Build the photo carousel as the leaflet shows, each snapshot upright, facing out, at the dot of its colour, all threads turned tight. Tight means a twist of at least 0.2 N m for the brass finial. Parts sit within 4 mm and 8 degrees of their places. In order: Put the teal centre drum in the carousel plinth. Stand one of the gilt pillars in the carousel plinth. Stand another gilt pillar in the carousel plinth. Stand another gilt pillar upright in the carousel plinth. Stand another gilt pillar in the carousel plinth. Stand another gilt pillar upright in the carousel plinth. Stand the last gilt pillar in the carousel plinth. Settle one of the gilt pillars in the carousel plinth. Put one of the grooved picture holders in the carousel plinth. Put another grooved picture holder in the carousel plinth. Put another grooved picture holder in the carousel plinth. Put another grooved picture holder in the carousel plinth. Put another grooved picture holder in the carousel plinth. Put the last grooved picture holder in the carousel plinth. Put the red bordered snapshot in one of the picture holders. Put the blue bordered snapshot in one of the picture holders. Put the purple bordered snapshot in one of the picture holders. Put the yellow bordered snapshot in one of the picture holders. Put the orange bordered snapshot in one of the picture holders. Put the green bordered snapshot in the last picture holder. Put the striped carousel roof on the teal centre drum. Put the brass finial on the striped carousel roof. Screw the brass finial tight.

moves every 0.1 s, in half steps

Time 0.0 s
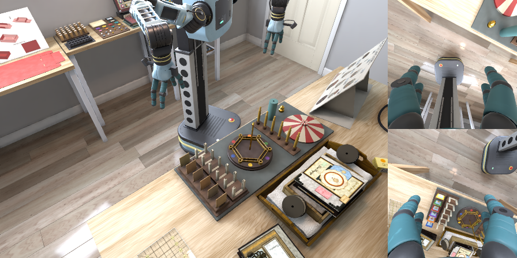C545 R467634432500600500551500586112t519434631i519566631m481566631r481434631e444581505 L587651542500600500449500414111t519566631i519434631m481434631r481566631e611609614

R499498504 L499498504
B502497498
B506491492
L500500500 B511482483
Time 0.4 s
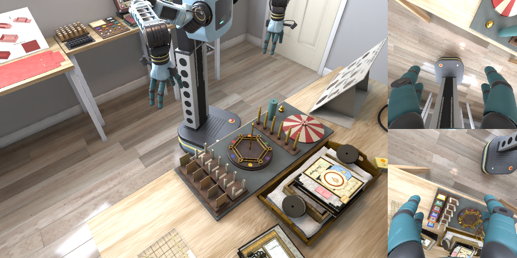C545 R464634431500600500552500585112t519434631i519566631m481566631r481434631e443581504 L587651539500600500448500415111t519566631i519434631m481434631r481566631e611609612

B517472474
B522462467
B526455460
B529449455
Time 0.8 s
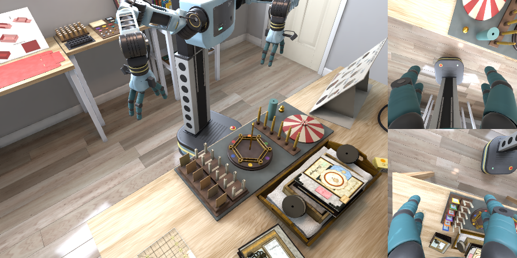C545 R447635416500600500560500580112t519434631i519566631m481566631r481434631e434581493 L580652512500600500440500420111t519566631i519434631m481434631r481566631e611609585

B532444450
B534441448
B535440446
B534440447
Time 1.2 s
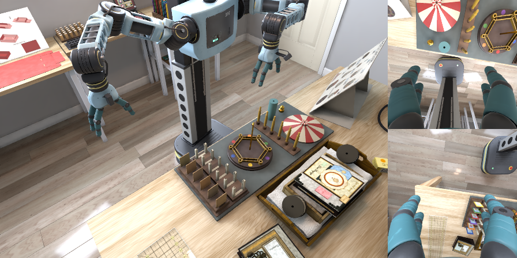C545 R418635399500600500572500570112t519434631i519566631m481566631r481434631e418581478 L564652473500600500428500430111t519566631i519434631m481434631r481566631e606609542

B533442449
B531445452
B528451456
L500498506 B524458462
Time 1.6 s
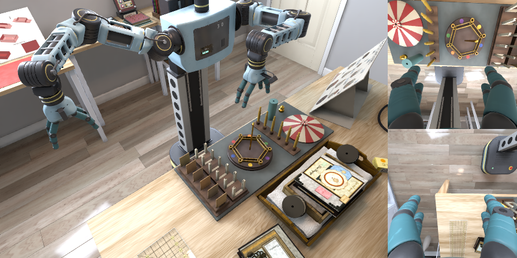C545 R393635388500600500579500561112t519434631i519566631m481566631r481434631e400581465 L546651445500600500420500439111t519566631i519434631m481434631r481566631e596609503

B520466469
B515475477
B510484486
hold
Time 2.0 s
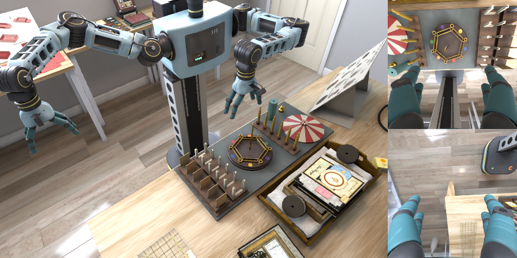C545 R377635383500600500584500555112t519434631i519566631m481566631r481434631e390581461 L535651429500600500416500445111t519566631i519434631m481434631r481566631e589609484

hold
hold
hold
hold
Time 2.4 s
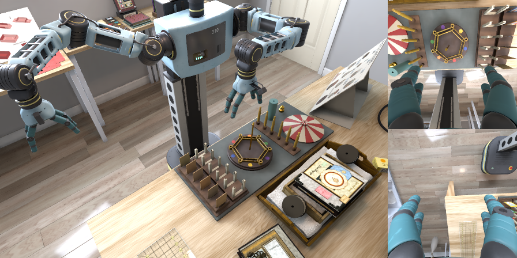C545 R378634384500600500584500555112t519434631i519566631m481566631r481434631e390581460 L535651430500600500416500445111t519566631i519434631m481434631r481566631e588609483

hold
hold
hold
L502496507t500499500i500501500m500501500r500499500
